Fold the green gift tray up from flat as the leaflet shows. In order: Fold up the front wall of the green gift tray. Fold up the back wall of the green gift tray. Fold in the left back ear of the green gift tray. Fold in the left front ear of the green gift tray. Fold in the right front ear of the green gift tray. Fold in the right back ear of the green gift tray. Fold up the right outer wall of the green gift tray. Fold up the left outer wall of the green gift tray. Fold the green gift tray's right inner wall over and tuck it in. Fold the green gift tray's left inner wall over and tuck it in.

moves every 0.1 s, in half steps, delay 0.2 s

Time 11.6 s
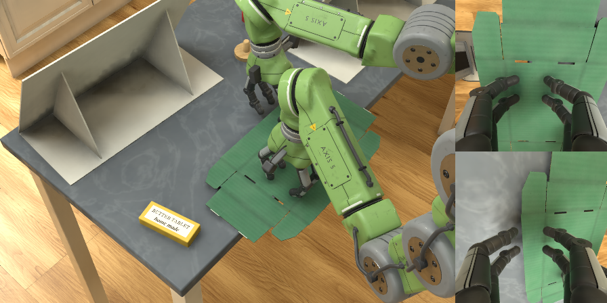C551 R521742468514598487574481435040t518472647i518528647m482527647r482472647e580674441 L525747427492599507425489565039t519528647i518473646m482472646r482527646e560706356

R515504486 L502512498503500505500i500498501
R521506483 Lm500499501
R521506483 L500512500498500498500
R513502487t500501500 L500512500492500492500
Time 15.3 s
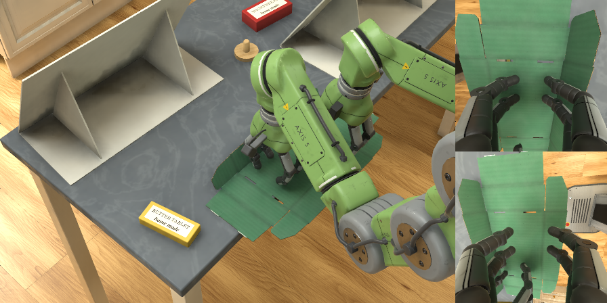C551 R550737443489599510572515433056t519464646i518536647m482536647r482463646e629693414 L518745433501600500426501568040t518528647i518473646m482472647r482527647e553701368

R530524471519500522500 L503518495
R517530484511500514500 L503520495r500502500
R502536498
R488526511500498500500 Lt500499500i500499501r500502501
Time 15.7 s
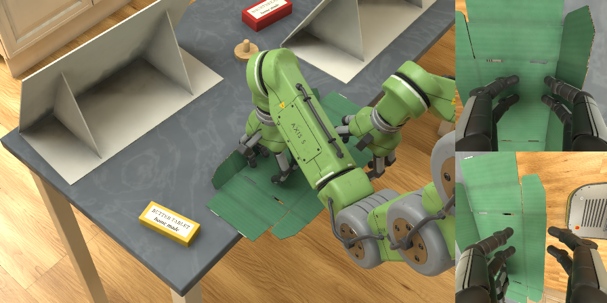C551 R558744435475594523569534436056t519464646i518536647m482536647r482464646e649695411 L517747435500600500426500568040t518528647i518473646m482472646r482527646e552701369

R482512518 Li500498501
R480500519500500500500
R481494517 Lr500504501
R486484511
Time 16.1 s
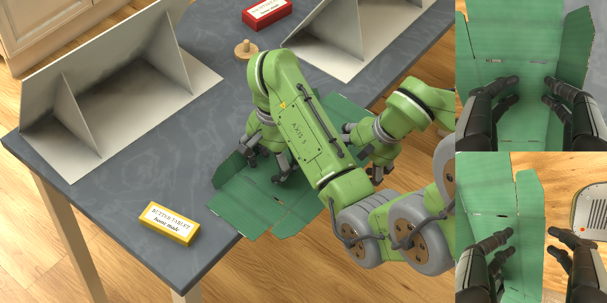C551 R557749437474593524569536437056t519464646i518536647m482536647r482464646e649697411 L517747435500600500426500568040t518528646i518472646m482471646r482526646e552701369

R491476506497500497500 Li500499502m500501502
R490474508492500492500
R486474511489500488500i500497499m500497499 Lr500505501
R483476514486500485500 Lt501499500
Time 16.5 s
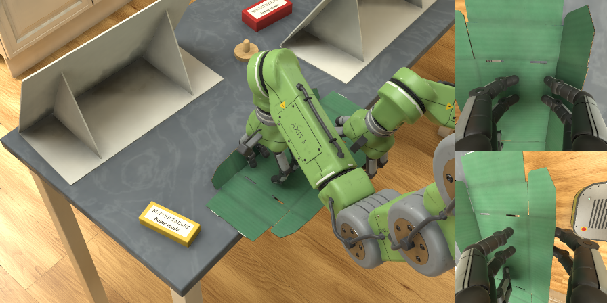C551 R555746439475594523569535436058t519464646i518538647m482538647r482464646e645697411 L517747435500600500426500568040t518528647i518472646m482472646r482527646e552701369

R479478517484500485500i500496499m500496499 Lr500504501
R476478520487500487500
R472480523489500488500i500496500m500496500 Li500498502
R471486525492500490500 Li500497502
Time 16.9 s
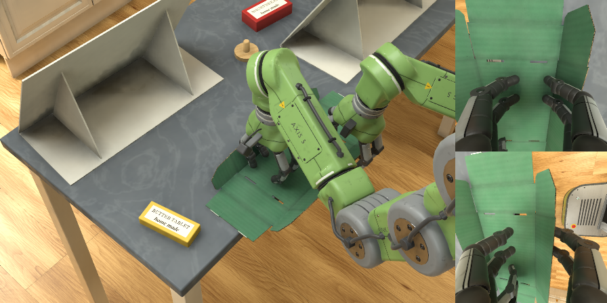C551 R553742441483597515572523434058t519464646i518538646m482538646r482464646e635695413 L517747435500600500427500568039t519528647i518473646m482472646r482528646e552701369

R471492527494500493500i500495500m500495500 Lt499500500
R471500527497500497500 Lm500499501
R473506525
R481504517i500495499m500495499 Lt500501500
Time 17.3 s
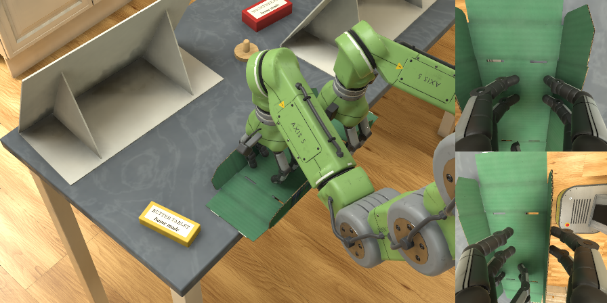C551 R547739446491599508573512433058t519464646i518538647m482538647r482464646e623692417 L517747435500600500427500568039t519527647i518473647m482472647r482528646e552701369

Rm500494499
Ri500495499
Li500496501
R500500500
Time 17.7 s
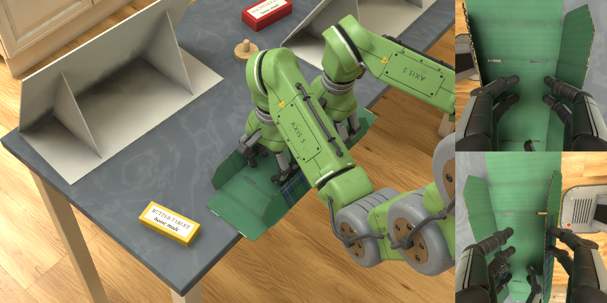C551 R543740449492599507573511433056t519464646i518536646m482536646r482464646e619692419 L517747435500600500427500568039t518528647i518473647m482472647r482528646e552701369

R507494494i500496500 Lr500503502
R515488486502496502500 Li500496502
R526490478500496498500m500497500
R535496474495498495500i500498500
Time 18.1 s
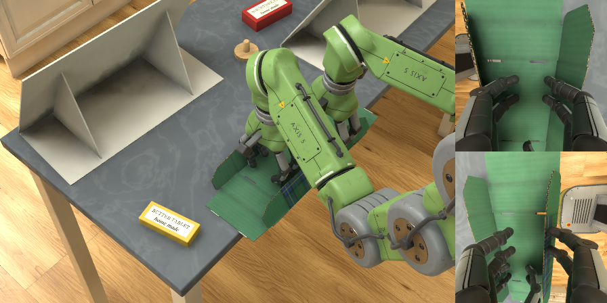C551 R544740449492599507573511433055t519464646i518535646m482535646r482464646e620692418 L517747435500600500427500568040t518528647i518472646m482472646r482528646e552701369

R551502489495500495500i500499500m500499500
R566506512497500495500i500501500m500502500 Lr500504501
R569510536i500503500m500503500
R566512555m500503500
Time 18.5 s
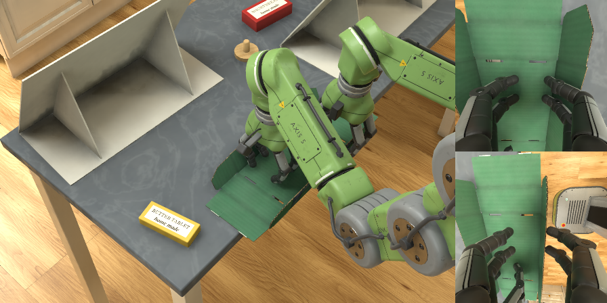C551 R552738445493600506575509434053t519464646i518533646m482532646r482464646e627692416 L516747435500600501427500568040t518528647i518472647m482471647r482527647e552701369

R559512563 Lr500505501
R547510563
R510508553
R470504540502500500500
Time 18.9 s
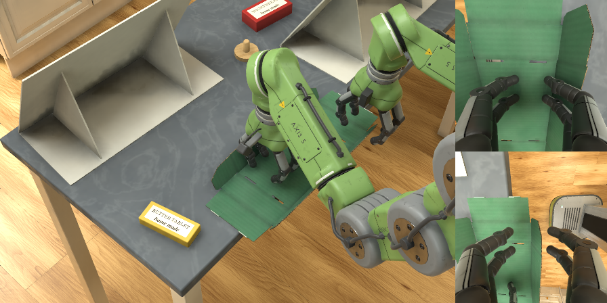C551 R567740455494600504575507434055t519464646i518535646m482535646r482464646e634692413 L517747435500600500427500568040t518528647i518472647m482472647r482528647e552701369

R451490527505500505500
R448476514510500510500
R448474497513500513500
R451478480513500513500
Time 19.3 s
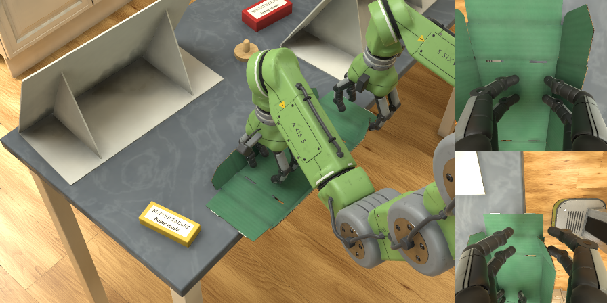C551 R564740465493600506575509434055t519464646i518535646m482536646r482464646e629692416 L517747435500600500427500568040t518528647i518472647m482472647r482528647e552701369

R454490461508500508500
R459502456500500502500 Lr500505501
R471500498492500493500
R484492549484500485500m500500501
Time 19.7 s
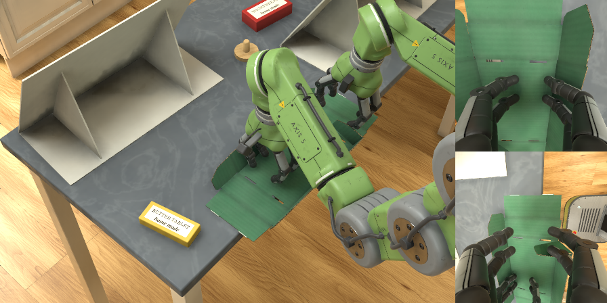C551 R553736461485598514574521435055t519464646i518535646m482536646r482464646e628693416 L517747435500600500427500568040t518528647i518472647m482472647r482528647e552701369

R485486581481500480500
R482488594481500480500
R481494590484500483500 Li500495502
R484508573489500486500m500500499
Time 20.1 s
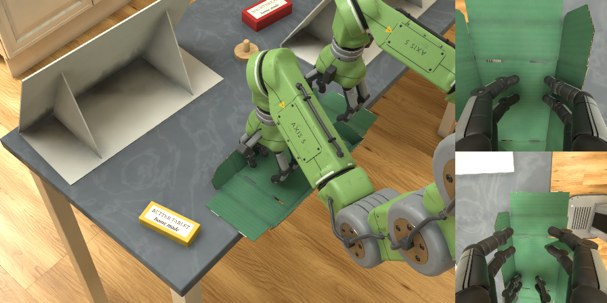C551 R549735468495600505575507434055t519464646i518535646m482536647r482464646e615688425 L517747435500600500427500568040t518528647i518473647m482472647r482528647e552701369

R489528541494500493500
R496542511
R516534480
R532514460502500500500
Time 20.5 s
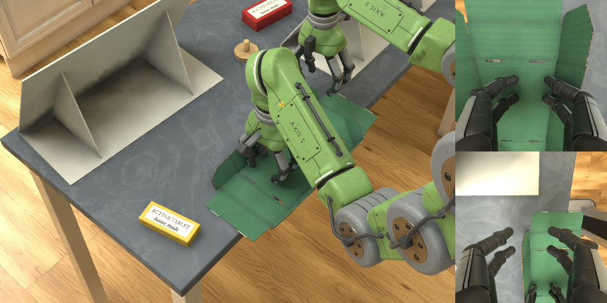C551 R545736483505600494575492434055t519464646i518535646m482536646r482464646e602681439 L516747435500600500427500568041t518528647i518471647m482471647r482528646e552701369

R529492455497500495500 Li500497501
R518478453491500488500
R501476451487500487500r500501500 Lm500500501
R485480450487500487500
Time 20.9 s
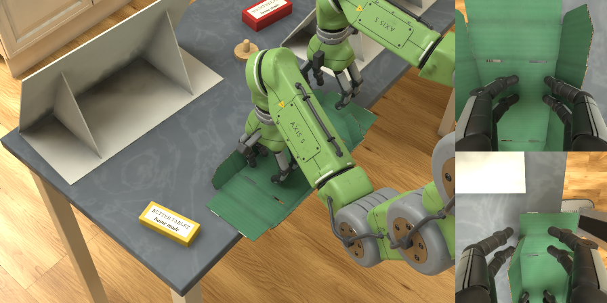C551 R550740477506600494575491434055t519464646i518535646m482536646r482463646e607685434 L517747435500600500427500568040t518528647i518472647m482472647r482529647e552701369

R471490453r500502500
R464500459497500497500 Li500496502r500503501
R476502477r500502500
hold
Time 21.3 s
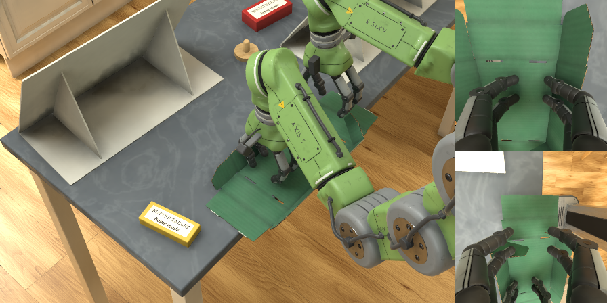C551 R549736467514598487574481435055t519464646i518535646m482536646r482463647e603680432 L517747435500600500427500568040t518528647i518472646m482472647r482529646e552701369

R498500500
hold
hold
R505488495506500507500r500499500 Lm500501501
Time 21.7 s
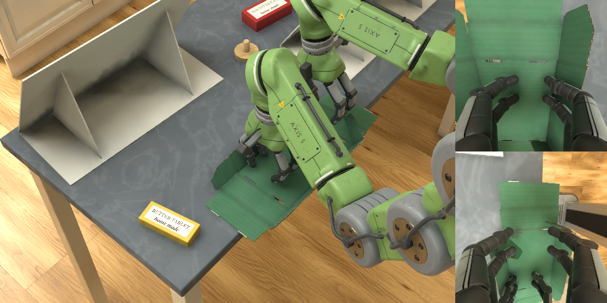C551 R545736463515598486573480435055t519464646i518535646m482536646r482465647e601680432 L516747435500600500427500568040t518528647i518472646m482472647r482528646e552701369

R508476492513500513500
R501470487516500517500
R490472482514500515500 Li500497502
R478492474509500512500
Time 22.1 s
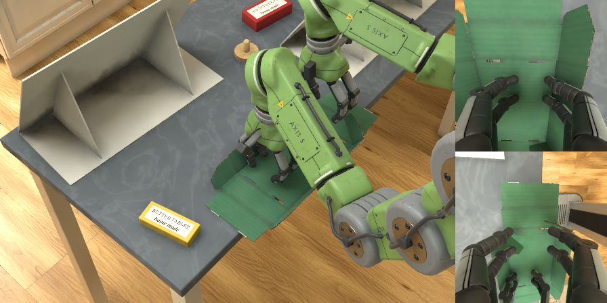C551 R546733462510599491574487434055t519464646i518535646m482536646r482465647e606682429 L516747435500600500427500568041t518528647i518471647m482471647r482528646e552701369

R470518468506500507500
R474544477503500503500
R482560492 L503514493r500502501
R489562498 L498480492500498500500
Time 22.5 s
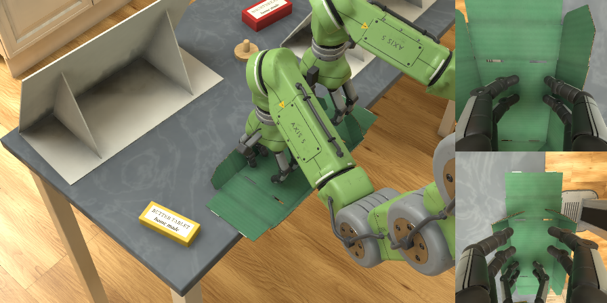C551 R542732457500600499575499434055t519464646i518535646m482536646r482464647e609686425 L517747435500600500427500568040t518528647i518472647m482472647r482529647e552701369

R498558500e503514497 L487442489500496500500e500496498
R502544500 L459426482500496502500i500500499m500500499r500499500e476486512
R505528497 L434440472i500502498r500498499
R505514497 L414466462498500498500i500503498
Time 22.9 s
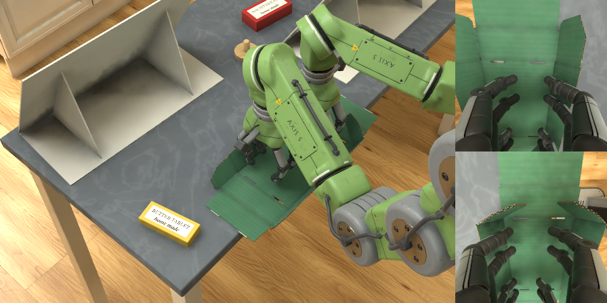C551 R539745456500600499575499434055t519464646i518535646m482536646r482464647e609690424 L515741434501600500426500567043t518528647i518469648m482472647r482530647e551700369

Rm500500501e502506500 L405490458495500495500e450470507
Ri500502501 L414506466494500493500i500501500
Rm500502501 L435516474495500495500
Ri500502502 L464532484495500497500
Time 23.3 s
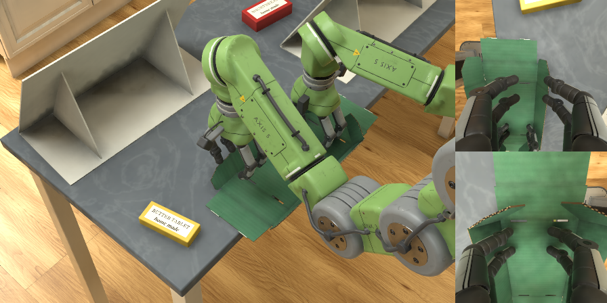C551 R539747456499600500575501434054t519464646i518534646m482535646r482464646e609691424 L498733426502600498425503566040t518528647i518472646m482473646r482528647e542695371

R505514497m500501501r500499501 L492540492498500500500
L523530483
Rm500501501 L543510472
Rr500498501 L550490477495500495500
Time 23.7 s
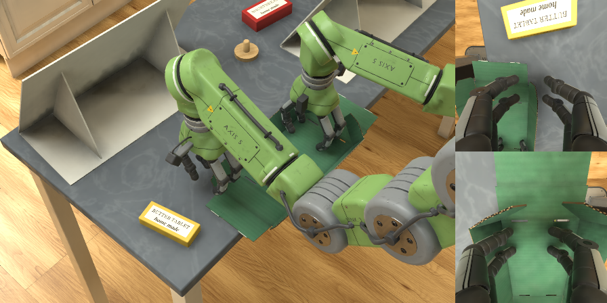C551 R539747456500600500575500434056t519464646i518536646m482536646r482465646e609691424 L488740422506600495425508566040t518528647i518472647m482472646r482528647e537694371

Ri500502501r500498501 L550478487489500488500r500499500
Rr500498501 L548476504489500486500
L548480520489500486500
Ri500503501m500502501 L545490537492500492500r500498500
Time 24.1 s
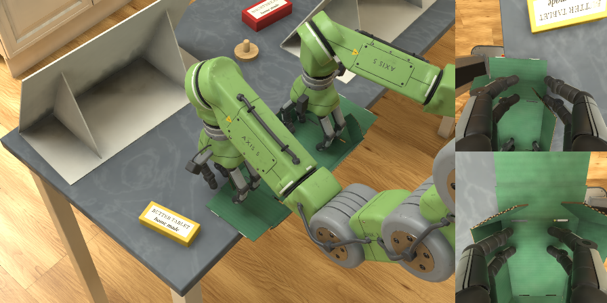C551 R539747456500600500575500434055t519464646i518535646m482535647r482465647e609691424 L499739417509599492426512566040t518528647i518472647m482472646r482529647e543695367

L540498540
Rr500497501 L533498499508500507500
L525490445516500515500
L521484411519500520500
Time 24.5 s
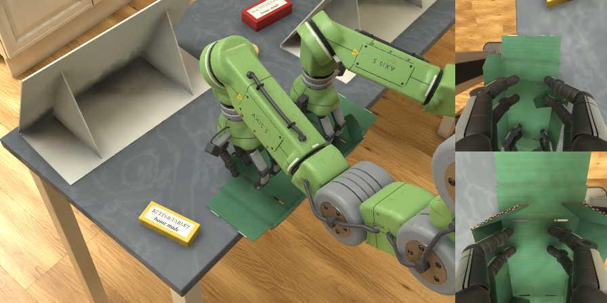C551 R539747456499600500575500434055t519464646i518535646m482536647r482465647e609691424 L508736423515598486427520565040t518528647i518472647m482472646r482528647e544688372

Rr500495501 L519486400519500520500r500501500
L523496403514500517500
L526510416511500512500
Ri500504501 L518532451506500507500
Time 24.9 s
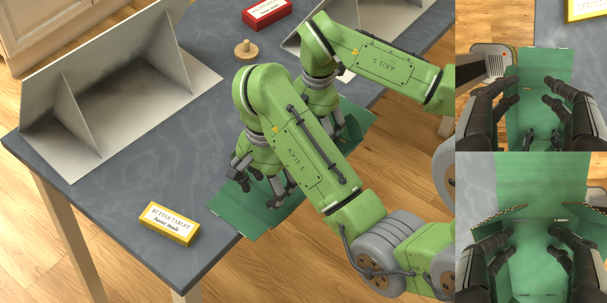C551 R539747456499600500575500434055t519464646i518535646m482535647r482465647e609691424 L513734408501600500425501566040t518528647i518472647m482472646r482527647e558697352

L505546487
Ri500505501m500503500r500496500 L485536516
L469514536
Rm500504500 L469490546505500505500
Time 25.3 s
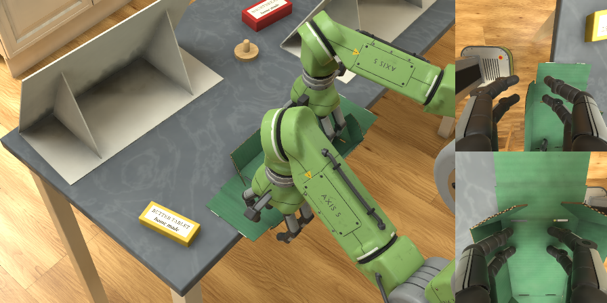C551 R539747456499600500575500434055t519464646i518535646m482535647r482464647e609691424 L517739397494600505425492566040t518528647i518472647m482472646r482528647e568703340

Ri500505502 L482476547511500512500
Rm500503501 L500474547513500513500
L515478550511500514500
L529488547508500508500
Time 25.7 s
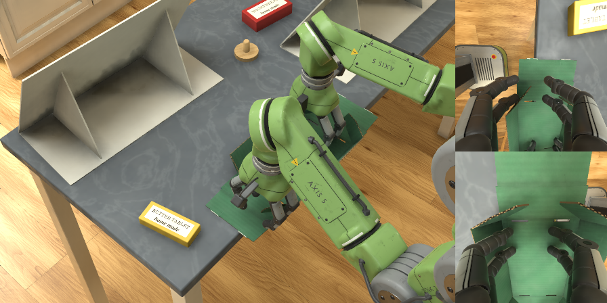C551 R539747456500600500575500434056t519464646i518536646m482536646r482465646e609691424 L511739406491599508426488566040t518528647i518472647m482472647r482528647e563703346

Rr500496501 L535498539
L524502523m500501500
Ri500505502 L508500507500500500500
L502500500
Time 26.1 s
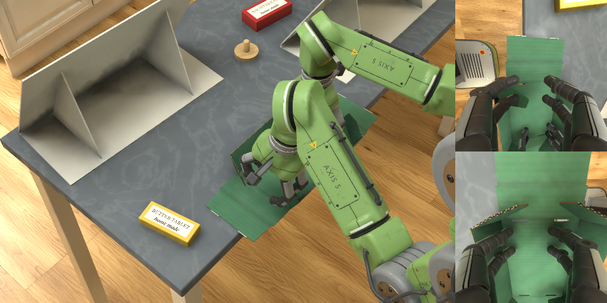C551 R539747456500600500575500434055t519464646i518535647m482536647r482464646e608691424 L516736417484598514427479565040t518528647i518472647m482472646r482528647e563703347

hold
Rr500497501
Ri500506501
L500500500
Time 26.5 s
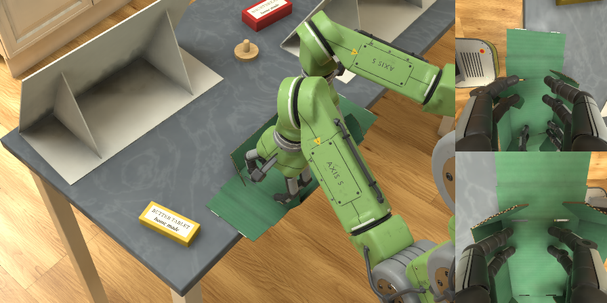C551 R539747456500600500575500434055t519464646i518536647m482536647r482463647e608691424 L517736418484598514427479565040t518528647i518472647m482473646r482528647e563703348

Lm500499501
hold
Rm500501500 L500500500
hold
hold
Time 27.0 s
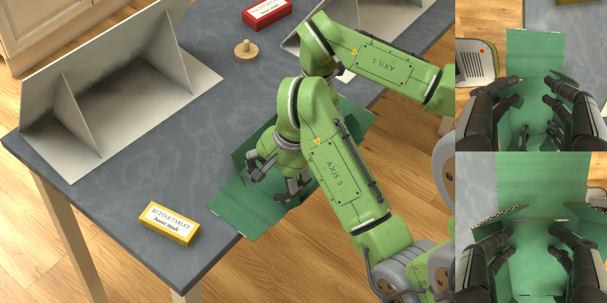C551 R539747456500600500575500434056t519464646i518536647m482537647r482464647e608691424 L517737418484598514427479565040t518528647i518472647m482472647r482528647e563703348

L490502490501486496500t500505500i500494500m500494499r500505500
L479502480500472490500t500507500i500493500m500491499r500507500
L474502473499466488500m500493499
L470504468499466488500m500497500
L471504463499466488500
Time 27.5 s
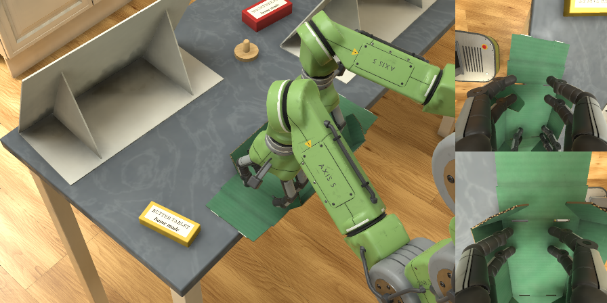C551 R539747456499600500575500434056t519464646i518536646m482537647r482464647e609691424 L514737415488599512418483554050t518534647i518467647m482466647r482533647e563703348

L475504462499466488500m500501500
Rm500500501 L481504461500468490500
Rr500497500 L490504457500468490500
L500504455499466488500
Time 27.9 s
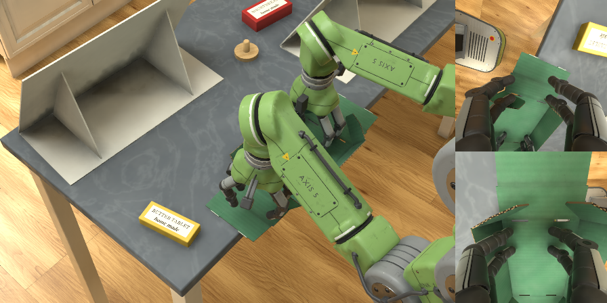C551 R539747456499600500575500434056t519464646i518536646m482537647r482464647e609691424 L508738407494599510405492531053t518535647i518466646m482465646r482535647e561701348

L506504456499466488500
L511506457499468488500
Rr500498501 L513510458499468488500
Rm500500501 L515518464499466488500
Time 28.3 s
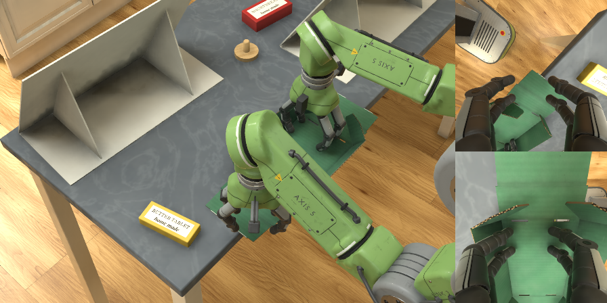C551 R539747456500600499575500434056t519464646i518536646m482537647r482463646e608691425 L508739398500600509400499509053t518535647i518466646m482465646r482535647e563700344

L512528471500468490500
L506536482500468490500
L502540491500470490500
Ri500507501r500499500 L501536496500482492500
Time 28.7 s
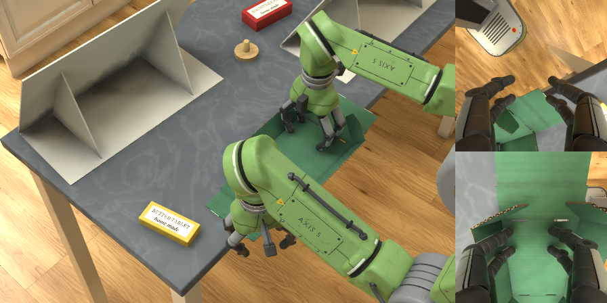C551 R539747456500600499575500434056t519464646i518536647m482536647r482463647e608691424 L511744390507599511402509481053t518535647i518466646m482465646r482535647e567700340

L502526502
Rm500499500 L508512510500498500500
L516502517
L519500520
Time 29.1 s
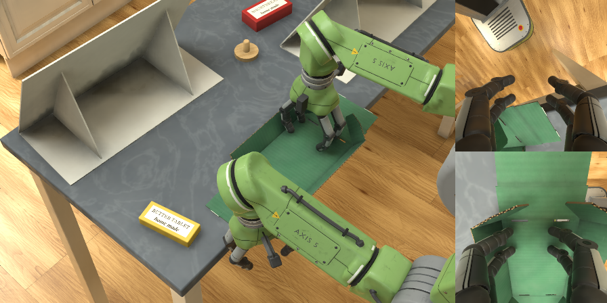C551 R539747456500600499575500434056t519464646i518536647m482536647r482463647e609691424 L512750389511599512406514470053t518535647i518466646m482465646r482535647e568701339

Rr500499501 L518498518
L513486513
Ri500507502 L510472510
L508462508
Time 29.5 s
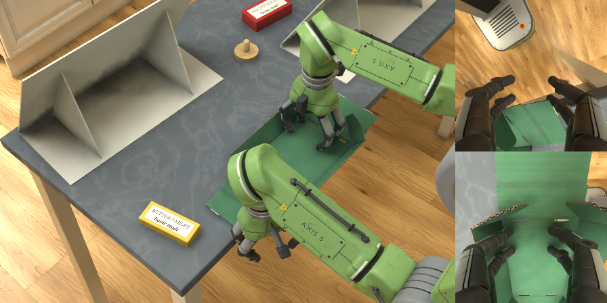C551 R539747456500600500575500434056t519464646i518536646m482537647r482463646e608691424 L515750393511599512406514469053t518535647i518466646m482465646r482536647e568701339

L506458509r500498500
L506454517
Rr500500501 L504450528
Rm500498500 L508450535
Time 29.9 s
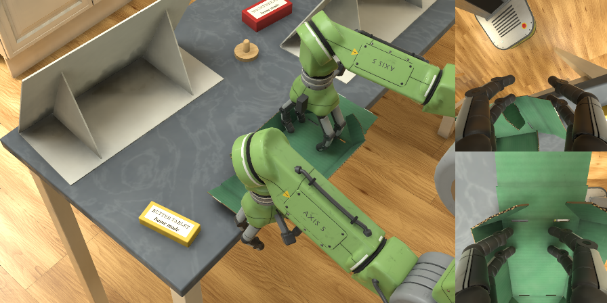C551 R539747456500600500575500434056t519464646i518536647m482537647r482464647e609691424 L517742396510599512406514469053t518535647i518466646m482465646r482536647e568699340

L511454541
Re505508497 L517460547e484470522
L522466552
Rr500499500 L525474556
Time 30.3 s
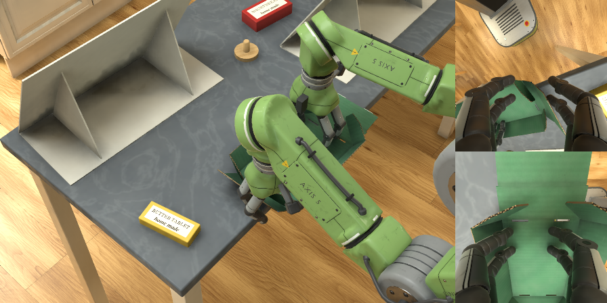C551 R538747456500600500575500434056t519464646i518536647m482536647r482464647e609691424 L519731404510599512406514469053t518535647i518466646m482465646r482535647e564694344

Rr500499500 L527484557
L529494555
L530500551
L532510544
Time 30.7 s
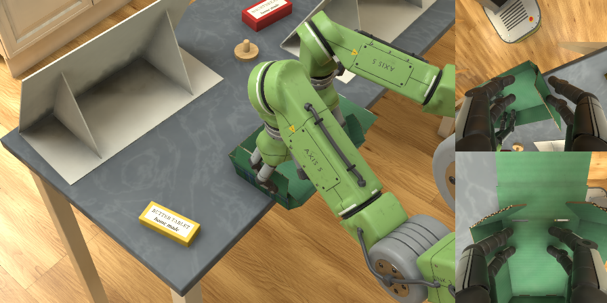C551 R538747456500600500575500434056t519464646i518536647m482535647r482464647e608691424 L524727416510599511406513469053t518535647i518466646m482465646r482535647e561690349

Ri500506501 L533514536r500498499
Rm500500501 L521510520
Rm500501500
Rm500501500
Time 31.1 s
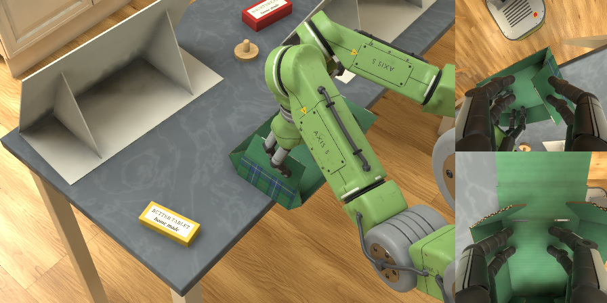C551 R538747456500600500575500434056t519464646i518536647m482535647r482464647e608691424 L531729425510599511406513469053t518535647i518466646m482465646r482535646e560690354

hold
L500496500500504500500t500502500i500497500m500498500r500501500
L500478500498516502500
L500460502499530504500i500498500r500502501
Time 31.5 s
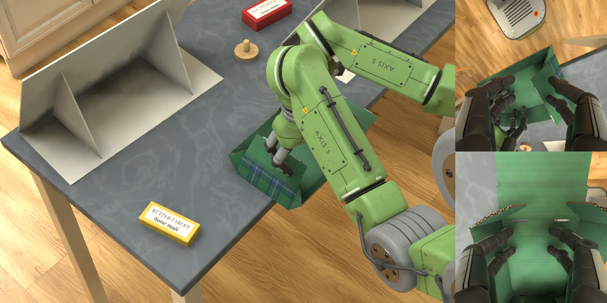C551 R538747456500600500575500434056t519464646i518537646m482536646r482464647e608691424 L531729425511599512406514469054t518535647i518465646m482465646r482535646e560690354

L495458505499536506500
L487466507497538507500
L476478512497538505500
L466490514499536504500
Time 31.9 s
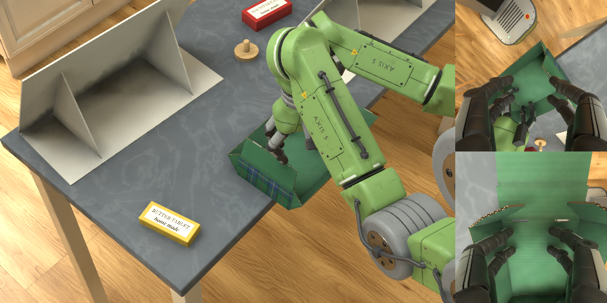C551 R538747456500600500575500434056t519464646i518536646m482536646r482464647e608691424 L530721426509599509401510491058t518537647i518463646m482463646r482537647e559687357

L461498511499536506500
R507512496500504500500i500505501 L462506506497538507500
R507492494498516500500 L470528503497536507500
R507466494496528501500 L479554498499536506500
